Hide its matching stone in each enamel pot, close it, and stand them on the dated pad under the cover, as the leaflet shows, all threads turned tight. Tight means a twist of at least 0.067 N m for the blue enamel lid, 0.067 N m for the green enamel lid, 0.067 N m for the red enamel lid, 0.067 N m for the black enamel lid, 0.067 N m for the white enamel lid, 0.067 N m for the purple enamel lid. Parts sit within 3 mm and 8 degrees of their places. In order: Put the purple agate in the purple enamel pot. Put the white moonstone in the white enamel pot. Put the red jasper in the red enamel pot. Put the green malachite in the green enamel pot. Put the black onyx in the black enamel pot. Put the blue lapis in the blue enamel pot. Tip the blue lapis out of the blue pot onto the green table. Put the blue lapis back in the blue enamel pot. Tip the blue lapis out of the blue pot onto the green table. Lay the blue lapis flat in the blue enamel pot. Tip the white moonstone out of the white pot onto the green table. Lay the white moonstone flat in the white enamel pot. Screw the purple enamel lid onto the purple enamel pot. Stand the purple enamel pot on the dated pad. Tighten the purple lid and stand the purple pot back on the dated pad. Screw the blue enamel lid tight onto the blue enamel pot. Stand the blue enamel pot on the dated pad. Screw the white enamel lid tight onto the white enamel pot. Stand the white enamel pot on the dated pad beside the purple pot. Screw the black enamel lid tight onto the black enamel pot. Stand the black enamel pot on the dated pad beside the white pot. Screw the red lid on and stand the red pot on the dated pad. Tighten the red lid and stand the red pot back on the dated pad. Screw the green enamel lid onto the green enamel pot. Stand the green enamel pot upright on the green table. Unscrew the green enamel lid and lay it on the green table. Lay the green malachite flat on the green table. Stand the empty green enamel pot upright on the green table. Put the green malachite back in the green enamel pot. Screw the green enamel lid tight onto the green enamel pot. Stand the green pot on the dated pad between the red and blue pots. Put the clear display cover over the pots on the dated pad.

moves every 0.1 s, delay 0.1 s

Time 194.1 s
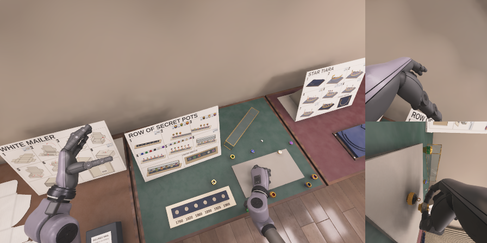C560 R602711297578554531471487595008t515529608i522560610m505545562r488543556l472540550e592644194 L435617298573513567562528427096t515512623i526395624m505394625r484394622l460398603e437651175 E483560

R500505500
R500503500
R500502500
hold
Rt503510496i499490494
hold
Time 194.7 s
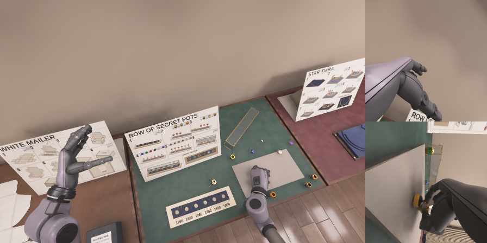C560 R602713298578554532470486594008t515529608i522560610m505545562r488543556l472540550e592644195 L436617298573513567562528427096t515512623i526395624m505394625r484394622l460398603e437651175 E483560

R500500500501500500500
hold
hold
Rt502508497i499492495
Rt501503499i500497499
Rt500499500i500501500
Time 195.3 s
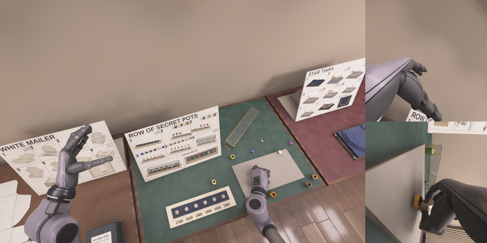C560 R602713298578554533470485594009t515529608i522560610m505545562r488543556l472540550e592644195 L435617298573513567562528427096t515512623i526395624m505394625r484394622l460398603e437651175 E483560

hold
Rt500499500i500501500
Rt500499500i500501500
Rt500496500i500503500
Rt501493500i501508499m500499503r500499503l500499502
Rt501495500i501508499m500499506r500498506l501498505
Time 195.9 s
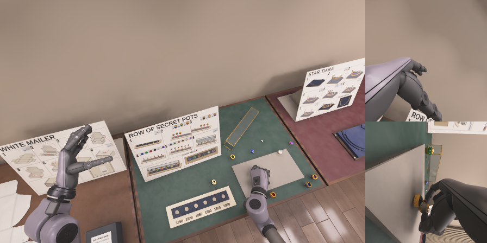C560 R602713298578554533470485594014t515525608i522563610m505545562r488542556l472540551e592644195 L435617298573513567562528427096t515512623i526395624m505394625r484394622l460398603e437651175 E483560

Rt500499500m500500507r500498506l501498506
Rt500502500m500500506r500499506l500498505
Rm500500506l500499504
Rr500500503
hold
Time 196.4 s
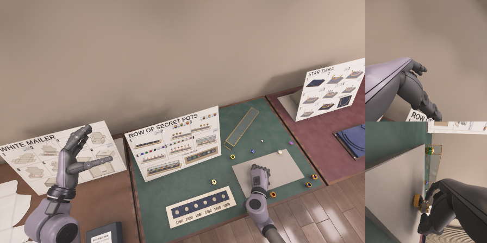C560 R602713298578554533470485594019t515523608i523570609m505544573r489540565l473537558e592644195 L436617298573513567562528427096t515512623i526395624m505394625r484394622l460398603e437651175 E483560

Ri500499500
hold
R498498499
R496496498
R492491496
R490485496
R488478495
